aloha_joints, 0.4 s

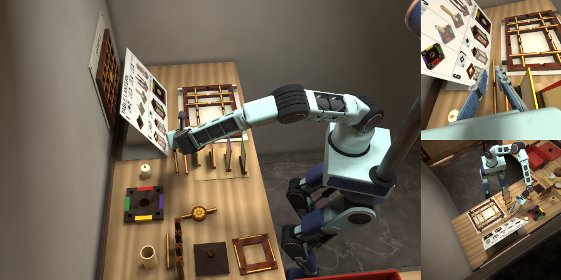R joints -44 57 -30 78 147 -48 107, 680 76 123, 41 -64 -65, -84 -54 1, 23. Torso joints 369. Base. Camera 299 982 1173, 17 -65 -74, -97 -25 0
[-0.762, 1.000, -0.526, 1.366, 2.563, -0.839, 1.861, 0.17, 0.369, 0.000, 0.000, 0.000]

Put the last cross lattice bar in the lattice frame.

[-0.655, 1.153, -0.325, 1.116, 2.501, -1.088, 2.018, 0.17, 0.368, 0.000, 0.000, 0.000]
